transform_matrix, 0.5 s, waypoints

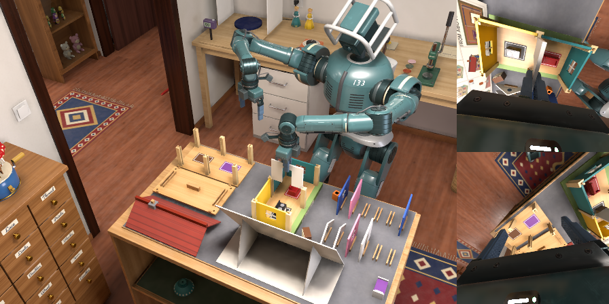R 400 -257 296, 0 1 -100, 18 98 1, 110. L 510 20 217, 0 0 -100, -97 -24 0, 5. Base. Camera 1546 820 1419, -52 -56 -65, -69 72 -6
right matrix: -0.985 0.175 -0.002 0.400 0.175 0.985 0.005 -0.257 0.003 0.005 -1.000 0.296; gripper: 0.110
left matrix: 0.242 -0.970 -0.001 0.510 -0.970 -0.242 0.001 0.020 -0.001 0.000 -1.000 0.217; gripper: 0.005
base: 0.000 0.000 0.000

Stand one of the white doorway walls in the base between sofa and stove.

left matrix: 0.242 -0.970 0.000 0.509 -0.970 -0.242 0.001 0.020 -0.001 0.000 -1.000 0.179; gripper: 0.000
